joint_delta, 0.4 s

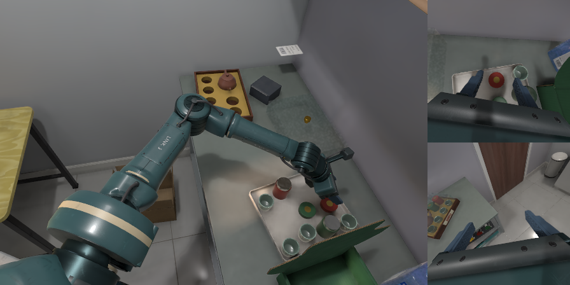R joints -8 89 26 132 -113 66 45, 455 -351 934, 77 2 -63, 3 -100 1, 110. L joints 66 88 -77 89 -108 42 28, 502 594 762, 60 20 -77, 31 -95 0, 65. Torso joints 215. Base. Camera 275 107 1479, -18 58 -79, 95 33 2

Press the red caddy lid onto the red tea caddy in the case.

L496496498497499489500500 B500500500
